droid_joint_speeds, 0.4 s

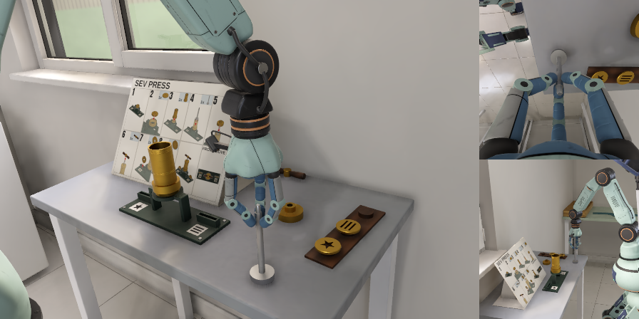R joints 27 15 125 7 33 11, 330 -176 127, 1 0 -100, 73 -68 1, 9, tips 0 -12 147, 11 6 147, -12 6 147. Torso joints 269. Base. Camera -165 -443 470, 79 47 -39, 48 -88 -8

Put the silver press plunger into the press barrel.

[0.00, -0.04, 0.00, -0.01, 0.04, 0.00, 0.98, 0.000, 0.032, -0.020, -0.040, -0.024, -0.029, 0.040, -0.023, -0.026, 0.000, 0.000, 0.000, 0.000]
